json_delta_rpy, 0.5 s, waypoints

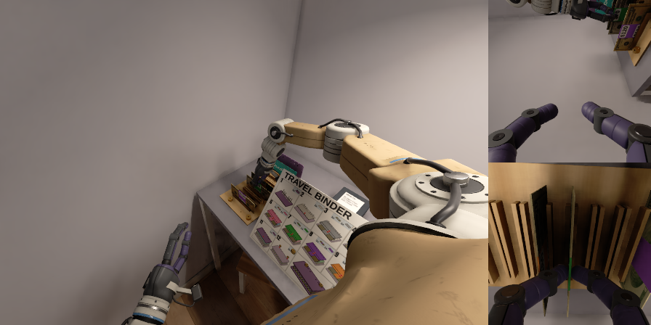R 483 -482 77, 26 1 -97, 0 100 1, 1, tips 0 -9 146, 0 9 147. L 371 -106 230, 66 -75 0, 0 0 -100, 24, tips 0 21 146, 0 -20 146. Base. Head -40 39. Camera 81 -58 669, 59 -50 -63, -65 -76 0

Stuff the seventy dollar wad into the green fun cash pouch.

{"right": {"position": {"x": 0.2, "y": -0.1, "z": -2.0}, "rotation": {"roll": -0.1, "pitch": -0.1, "yaw": 0.0}, "grip": 0.00, "thumb": {"thumb_x": 0.0, "thumb_y": 32.1, "thumb_z": -21.7}, "index": {"index_x": 0.0, "index_y": -43.7, "index_z": -34.7}}, "left": {"position": {"x": 0.0, "y": 0.1, "z": 0.0}, "thumb": {"thumb_x": 0.0, "thumb_y": 0.7, "thumb_z": -0.5}, "index": {"index_x": 0.0, "index_y": -0.1, "index_z": -0.1}}, "base": {"forward": 0.1, "left": 0.0, "turn_left": 0.0}, "head": {"pan": 0.1, "tilt": 0.0}}
